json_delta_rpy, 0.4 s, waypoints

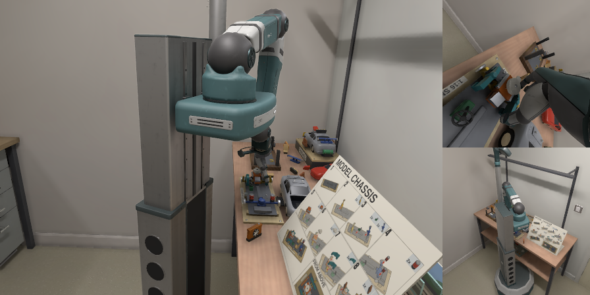R 77 372 50, 31 3 -95, -38 92 -10, 42, tips 15 7 124, 15 83 125, 6 45 62. Base. Camera 353 -717 539, -38 87 -32, 91 41 3

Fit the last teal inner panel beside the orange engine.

{"arm": {"position": {"x": -0.4, "y": -0.4, "z": -3.0}, "rotation": {"roll": 0.0, "pitch": -0.1, "yaw": 0.0}, "grip": 0.28, "thumb": {"thumb_x": 1.1, "thumb_y": 12.7, "thumb_z": -0.9}, "index": {"index_x": 0.8, "index_y": -11.7, "index_z": -0.9}, "middle": {"middle_x": 0.0, "middle_y": 0.0, "middle_z": -0.1}}}
